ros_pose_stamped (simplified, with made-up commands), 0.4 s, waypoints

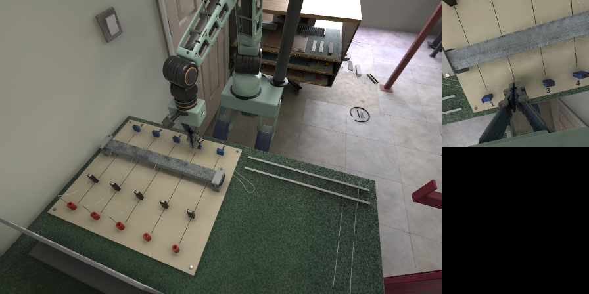R 455 -70 59, 0 0 -100, 1 -100 0, 0. Base. Camera 873 201 644, -58 -23 -78, -35 94 -2
pose: {position: {x: 0.4555, y: -0.0695, z: 0.0595}, orientation: {x: 1.000, y: 0.003, z: 0.000, w: 0.001}}
gripper: {position: 0.0001}
base: {forward: 0.0000, left: 0.0000, turn_left: 0.000}

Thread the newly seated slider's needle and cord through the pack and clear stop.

pose: {position: {x: 0.4793, y: -0.0687, z: 0.0589}, orientation: {x: 1.000, y: 0.009, z: -0.001, w: 0.000}}
gripper: {position: 0.0004}
base: {forward: 0.0000, left: 0.0001, turn_left: 0.000}
